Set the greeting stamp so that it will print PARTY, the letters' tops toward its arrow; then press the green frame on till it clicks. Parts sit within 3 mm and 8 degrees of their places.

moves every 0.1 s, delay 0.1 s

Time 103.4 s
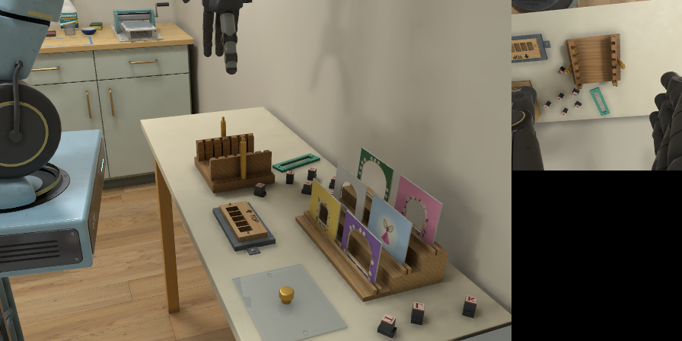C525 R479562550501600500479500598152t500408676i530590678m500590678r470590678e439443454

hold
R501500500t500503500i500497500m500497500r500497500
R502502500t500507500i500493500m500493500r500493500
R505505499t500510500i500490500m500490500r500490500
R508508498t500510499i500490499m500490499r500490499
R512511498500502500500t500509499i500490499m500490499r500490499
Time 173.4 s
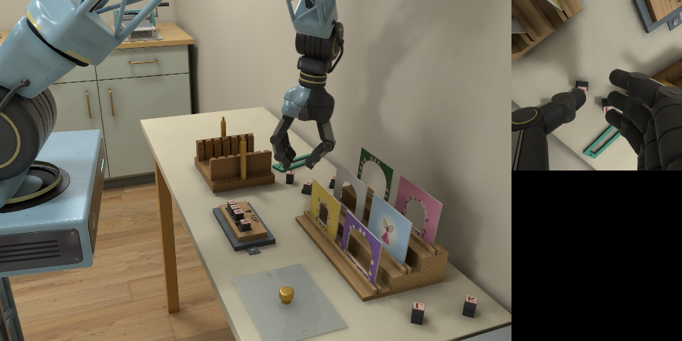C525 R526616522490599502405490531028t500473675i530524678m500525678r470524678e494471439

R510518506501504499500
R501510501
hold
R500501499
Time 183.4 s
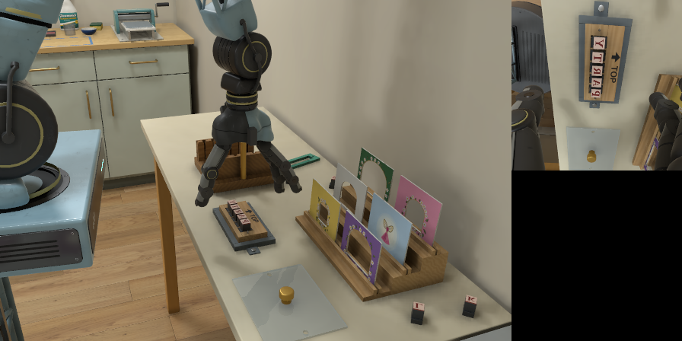C525 R491615478500600500593500536152t500411678i530614665m500589679r470614665e447443447

Rm500501499r500509493
R500498500t500502499m500497499r500506495
R500494500t500507500m500493500
R502490504500499500500t500509500m500491500
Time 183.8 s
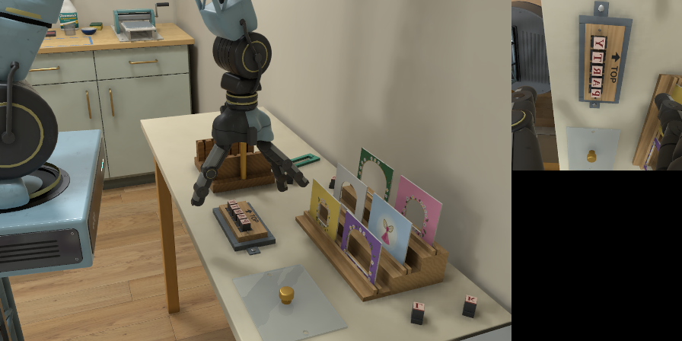C525 R491614478500600500593500536152t500408676i530624658m500589678r470624658e447443447

R504486510500497500500t500510500m500490500
R509486521500493500500t500509499m500490499
R513490533500487500500t500508499m500490499
R518494544500479501500t500507499m500490499
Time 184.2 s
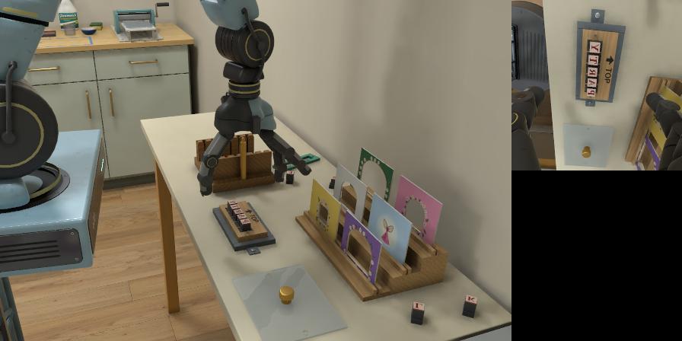C525 R494609484500600500591500542129t500422676i530624657m500574678r470625657e445443447

R521498552500471501500t500506500m500490500
R523499556500467500500t500507500m500489500
R523500558501465500500t500508500m500489500
R523500559501464500500t500508500m500489500
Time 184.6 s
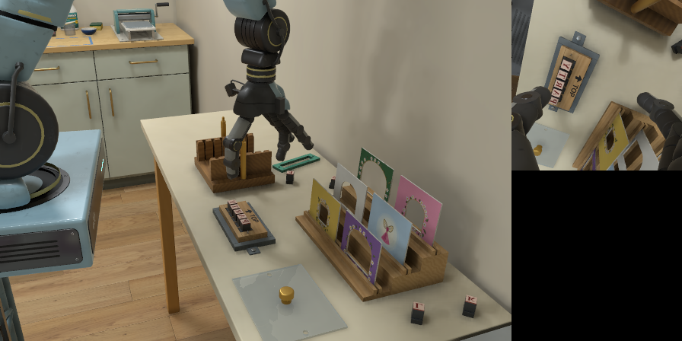C525 R501608503499600499570501571112t500428676i530624657m500563678r470625657e452447453

R524501558501464500500t500509500m500489500
R524501559501465500500t500509500m500489498
R523501559501465500500t500509500m500488493
R523501559501464500500t500509500m500488488
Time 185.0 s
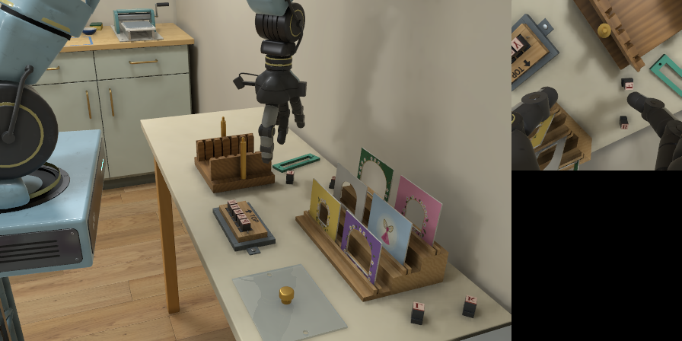C525 R512608530499600499519501598086t500439676i530624657m500548676r470625657e468459464

R523501559501464500500t500509500m500491488
R523506558502465499500t500509500
R522514555502466499500t500509496m500497494
R518524545501470500500t500510490
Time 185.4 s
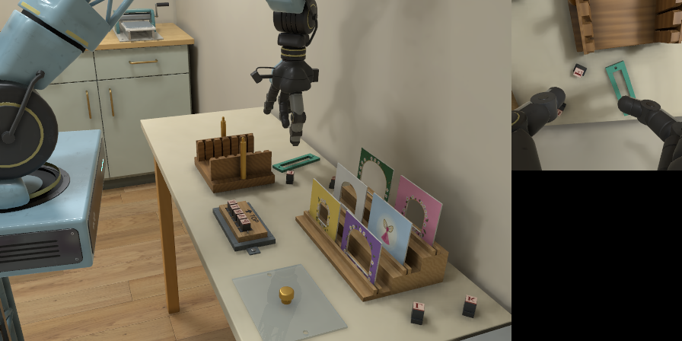C525 R521608552499600499474501597065t500447676i530625657m500536664r470625657e477470471

R513534533501477500500t500511486
R507536519501485499500t500510488m500499499
R503532508501492499500t500505499i500498502m500496498r500498502
R501524501501497499500t500496504i500500499m500501500r500501500
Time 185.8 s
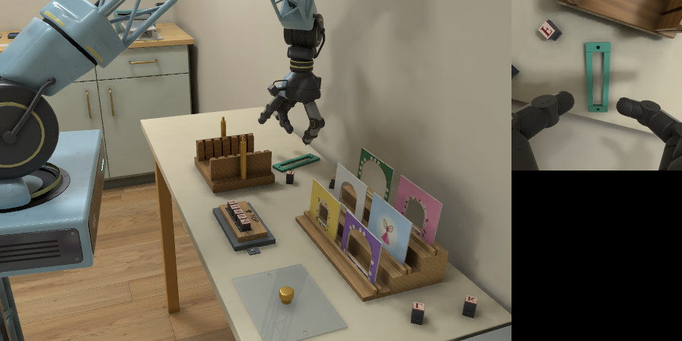C525 R526620566499600499443501582049t500461663i530625657m500534660r470625657e487486481

R500517499t500498498
R500509499t500502495i500501499m500501500r500500499
R500503500t500504498i500501499m500494498r500497502
Rt500501497i500504496m500501500r500501499
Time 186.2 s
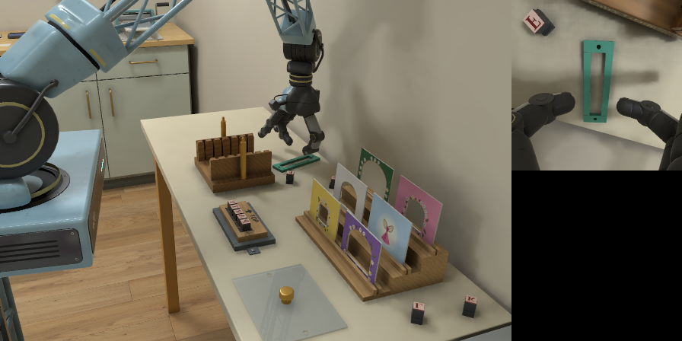C525 R527628567500600499440500580048t500463661i530621660m500534660r470623659e489490483

Rt500500497i500505496m500502501r500503497
Rr500503497
R500501500i500504496r500505496
R500504500i500501499
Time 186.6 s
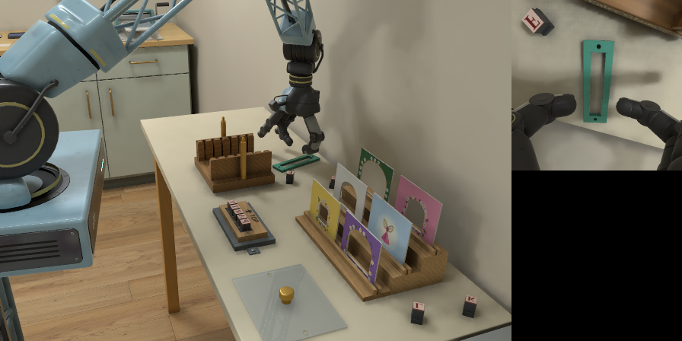C525 R527628567500600500440500580047t500463658i530624658m500534660r470620661e489490483

R499509500r500505496
R499515500501499500500r500504496
R499519500r500502498
R500520500
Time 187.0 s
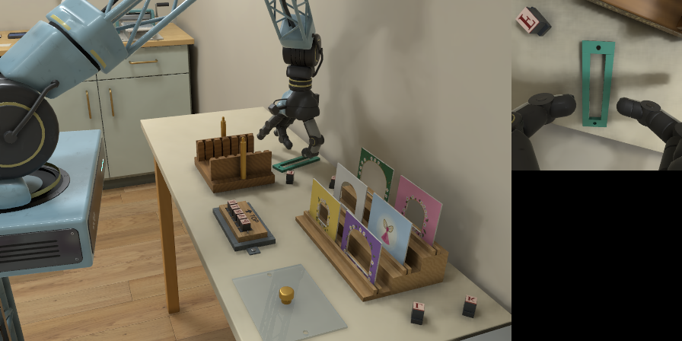C525 R527632567500600500440500580048t500463658i530625657m500534660r470623658e490492484

R500516501
R500511500500500500500
R500506500
hold
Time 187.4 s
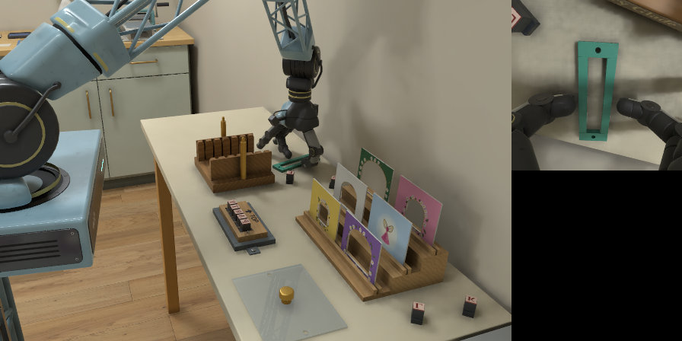C525 R527639567500600500440500580048t500463658i530625657m500534660r470625657e492496486

R500500500
hold
R500500499
hold
Rt500501500m500499500
Rt500505500m500495500
hold
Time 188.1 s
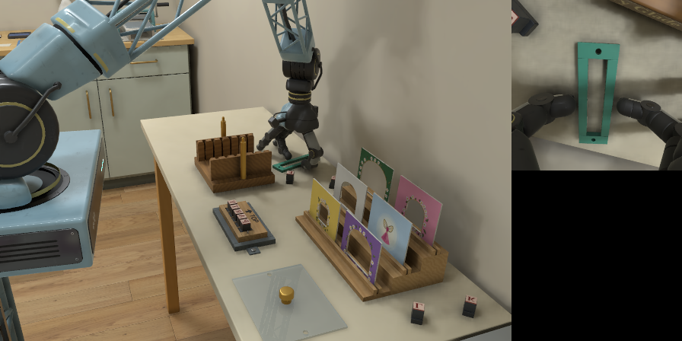C525 R527639567500600500440500580047t500463658i530625657m500534660r470625657e492496486

Rm500495500
Rt500504500m500495500
Rt500505500m500495500
Rt500501500i500499501m500498499
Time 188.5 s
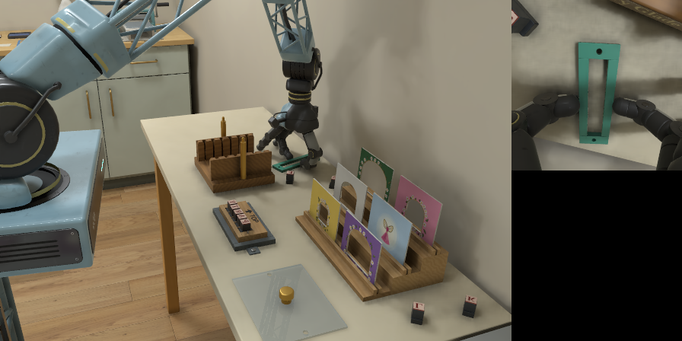C525 R527639567500600500440500580037t500468658i530625657m500529661r470625657e492496486

Rt500503499i500496504m500495498r500495504
R500499500i500494505m500495497r500493506
R500495500i500494505m500494498r500493506
R500488500i500495504r500492506
R500477500t500503499i500495504
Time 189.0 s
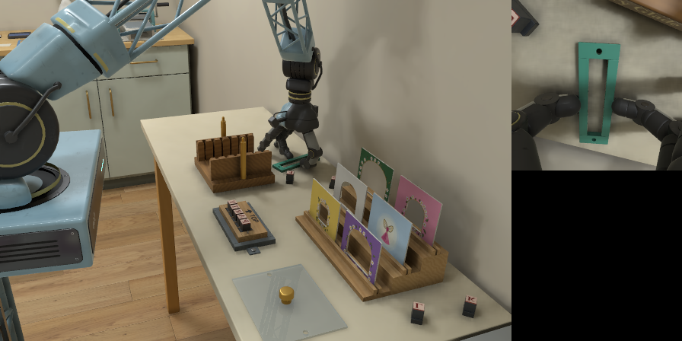C525 R527638567500600500440500580035t500469658i530619662m500527660r470618663e491495485

R500467500t500505498i500495504m500495498r500495504
R500454500500498500500i500495504m500494498r500494504
R499444498501495501500t500506498i500495503m500493498r500494504
R497437491501489502500
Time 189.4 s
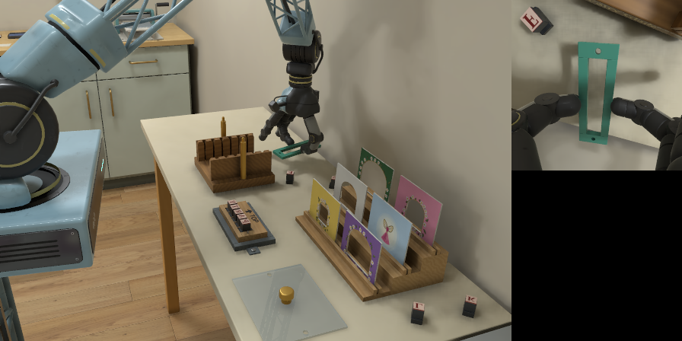C525 R527623567500600501438500579034t500469658i530613667m500527660r470610668e488485480

R493438481502484503500t500507497i500496502m500492497r500494503
R485449465502480504500i500493504m500491497r500494504
R479463451503478504500t500508497i500492505m500490497r500493504
R475480440502477504500t500508496i500492505r500493504
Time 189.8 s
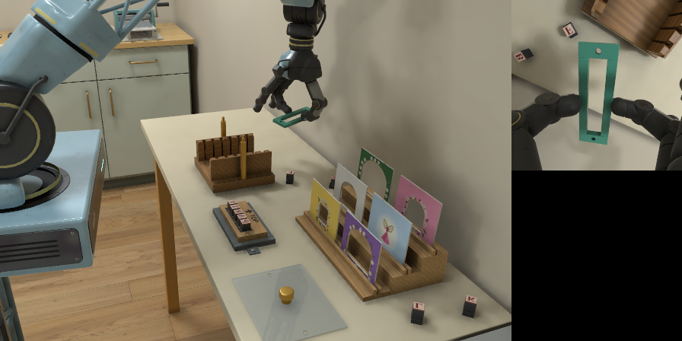C525 R522600557497600503421495562034t500469659i530606670m500527660r470604672e484470461

R473492436502477505500i500493504r500496502
R471499435501478505500r500497501
R472500435501478505500
R471500435501477505500i500498501r500497501
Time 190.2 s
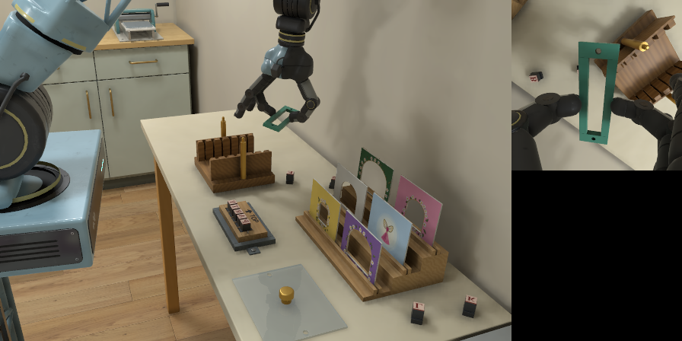C525 R511596532491600504406490533034t500470659i530599675m500527660r470598675e479459440

R472500435500477506500
R472501435500477506500
R471504436499477506500
R473515439499477505500
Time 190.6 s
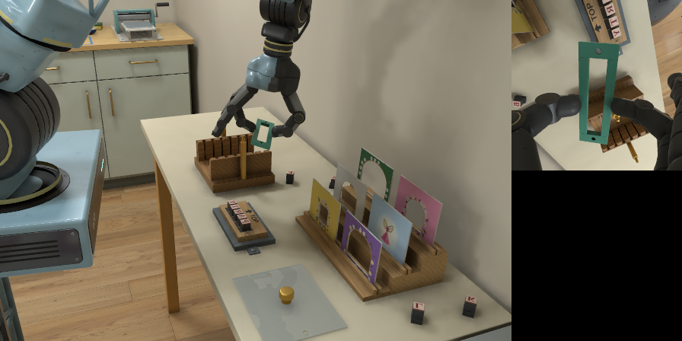C525 R499597505484599501401484501034t500470659i530597676m500527660r470596676e473453423

R475527445499478505500
R481542459499481505500
R488550474498485504500
R495549488498490503500
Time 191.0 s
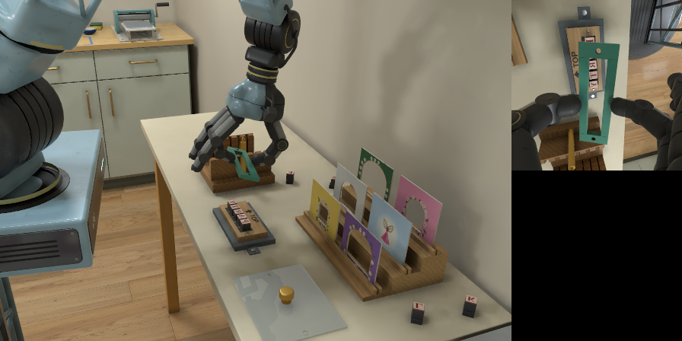C525 R490610485479598494406478473034t500470659i530597676m500527660r470596676e481458417

R497539496499495501500
R499525499
R499514500
R500507500
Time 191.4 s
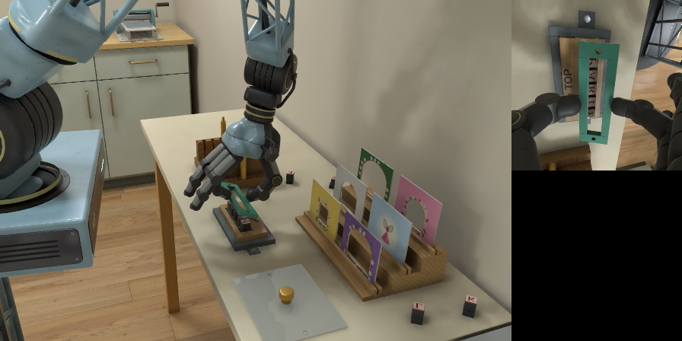C525 R489623483477597492409476466034t500470659i530597676m500527660r470596676e489465420

hold
hold
R500500500
hold
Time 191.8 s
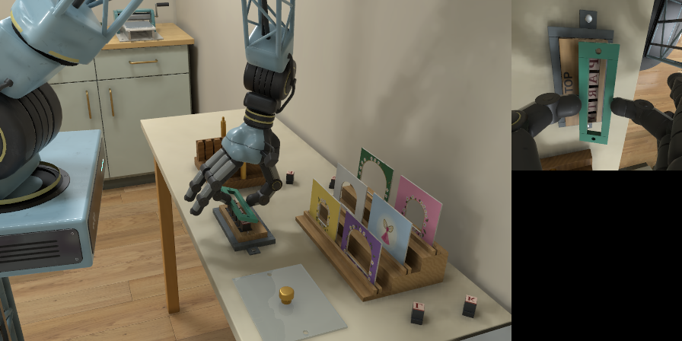C525 R489625483478597492409476467034t500470659i530597676m500527660r470596676e490466421

hold
R501501500501499496500
R502503500503499493500
R501504500503500492500
R501504499502500494500
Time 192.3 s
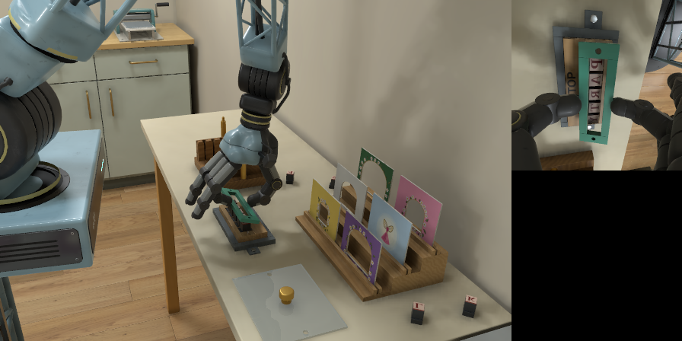C525 R490626483484599494408483465034t500470659i530597676m500527660r470596676e488464423

R500503500
R500503499
hold
R500502500
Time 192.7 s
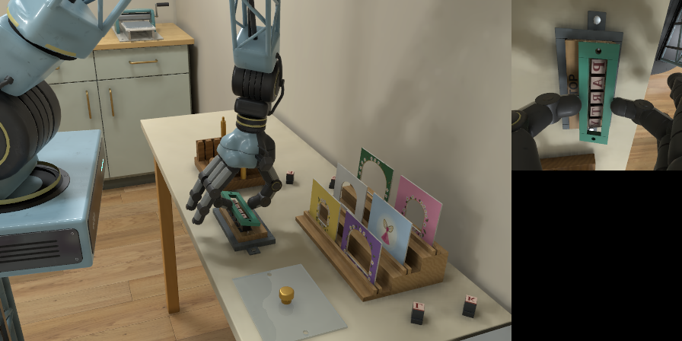C525 R490628483488599495407487465034t500470659i530597676m500527660r470596676e486462425

R499502500i500499500m500491498r500499501
R498503500
R498503499501500498500
R498503499501500496500i500498500m500491497r500499500
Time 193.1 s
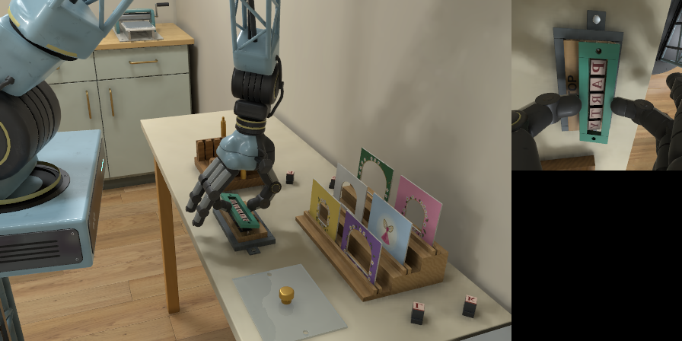C525 R489629483489599496407488465034t500470658i530596676m500527661r470595677e486462427

R499503499503500492500
R499503499504500489500
R499502499504500488500e471483528
R499501500504500489500e473486528
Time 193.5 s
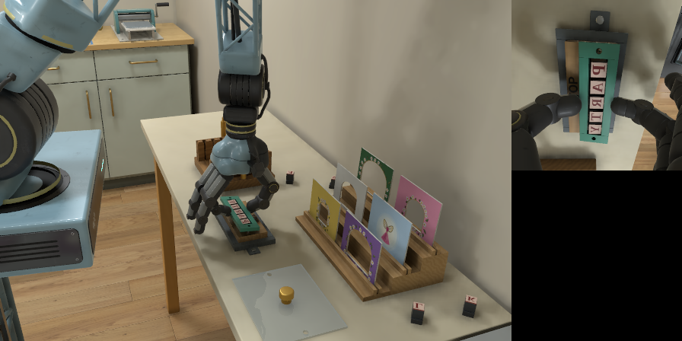C525 R489631483502600500406502465034t500470658i530594676m500527661r470594676e477457435

R499501499503500492500
hold
R499500500
hold
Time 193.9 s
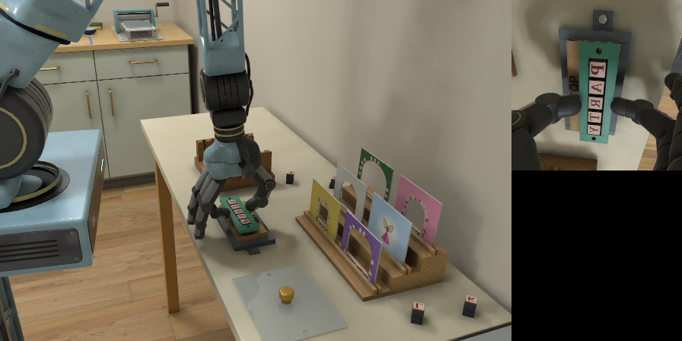C525 R489631483509600503407510465034t500470658i530594676m500527661r470594676e471454442

hold
R501501500499500502500t500509495i500501500m500488495r500501500
R501502501498500506500t500510494m500486494
R502502500498500507500
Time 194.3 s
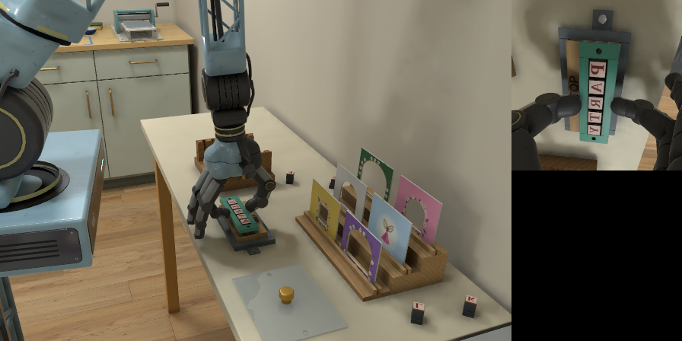C525 R489631483507600502407508465034t500470658i530595676m500527661r470595676e473455441

R501502501498500505500r500499500
R499503500499500503500
R500504501
R500506499
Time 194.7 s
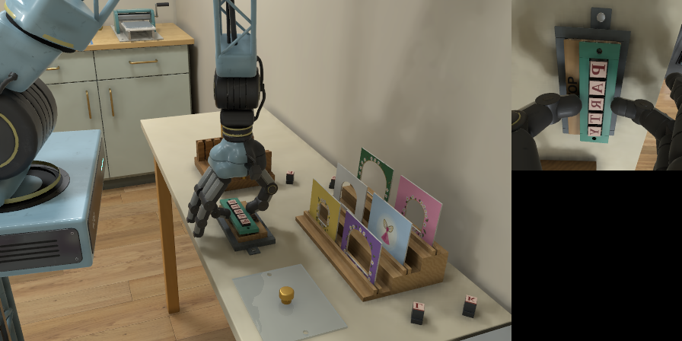C525 R489632483501600500406500465034t500470658i530595676m500527661r470594676e480459435

R500507500
R500509500
R500511499
R499512499t500509498m500484495
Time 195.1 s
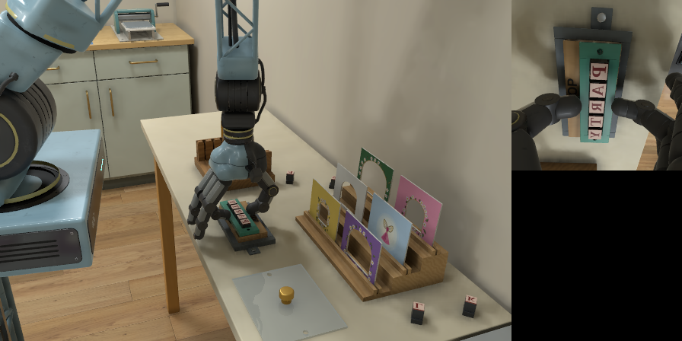C525 R489634483500600500406500465035t500470656i530595676m500528658r470594676e482460436

R499512499
R500508499
R500505499
R500501499
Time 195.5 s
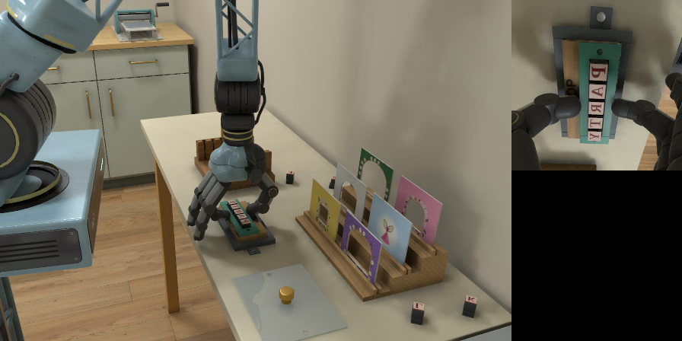C525 R489634483501600500406501465035t500470656i530595676m500528658r470594676e481460436

R500499499
R500497500
R500496500
hold
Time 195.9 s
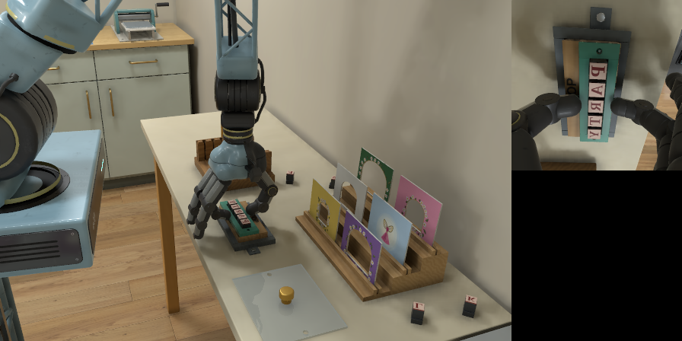C525 R489633483500600500406500465033t500470658i530595676m500526660r470594676e481459435

hold
hold
R500502500t500508497m500489495
R500503499t500503499m500496499
Rt500499500m500501500
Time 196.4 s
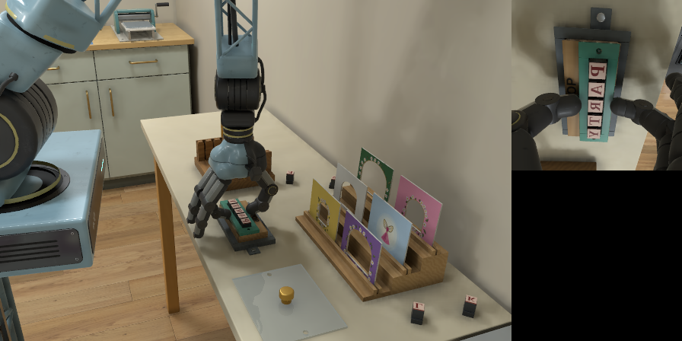C525 R489633483500600500406500465033t500470658i530595676m500526660r470594676e481459435

hold
Rt500498500m500501500
Rt500498500m500502500
R500496500t500496500m500504500
R500489500t500493501i500510495m500508500r500510495
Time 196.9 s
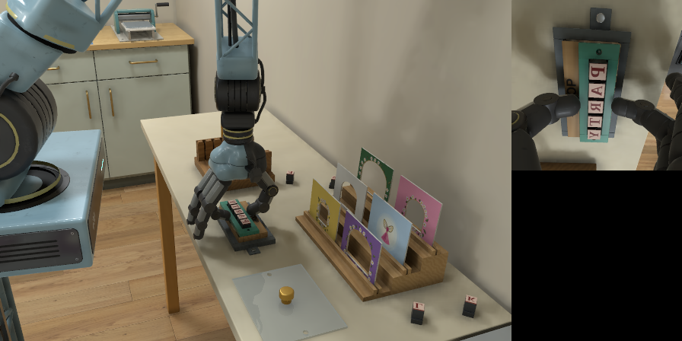C525 R489633483500600500406500465038t500468658i530595676m500529660r470594676e481459435

R500476500t500495500i500519489r500520489
R500467500i500520488m500504500r500520488
R501461500i500518488m500501500r500518488
R501463500i500511492r500512491
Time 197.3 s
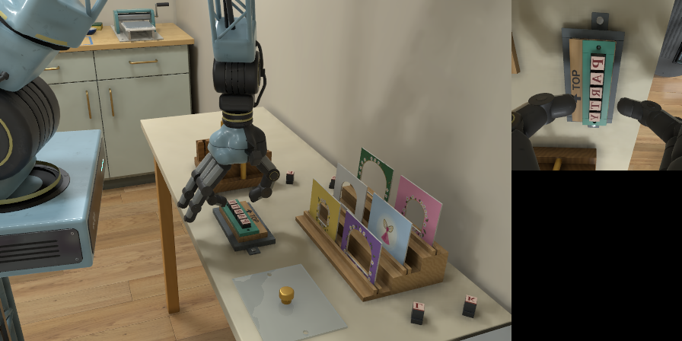C525 R489623483501600500406501465048t500463658i530614665m500535660r470613666e475455428

R500471501i500507494r500508494
R500482500i500504496r500504496
R500492500r500502498
hold
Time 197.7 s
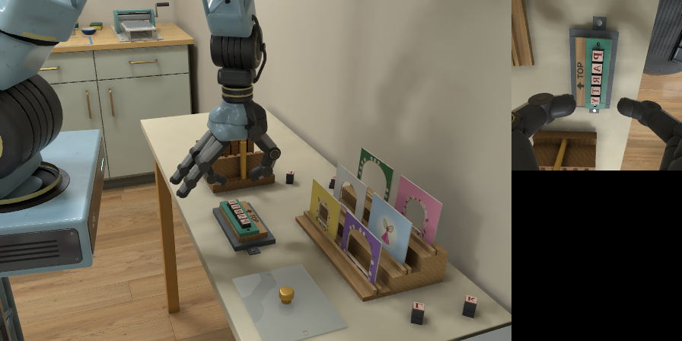C525 R489612483501600500406500465049t500463658i530624657m500535660r470623658e466449420

Rr500501499
hold
hold
hold
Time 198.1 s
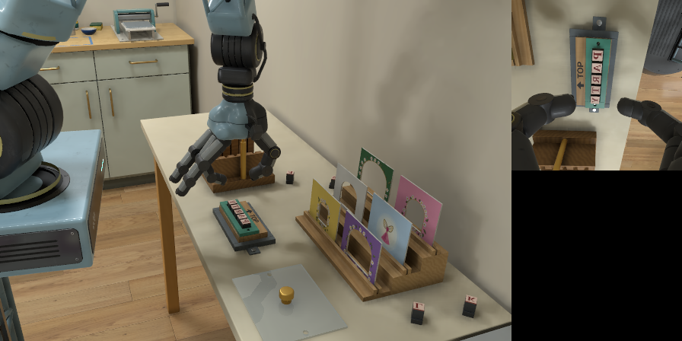C525 R489612483500600500406500465049t500463658i530624657m500535660r470624657e466449420

hold
hold
hold
hold
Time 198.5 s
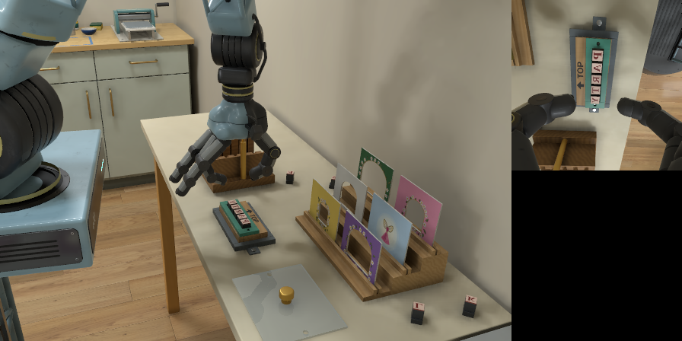C525 R489612483500600500406500465049t500463658i530624657m500535660r470624657e466449420

done
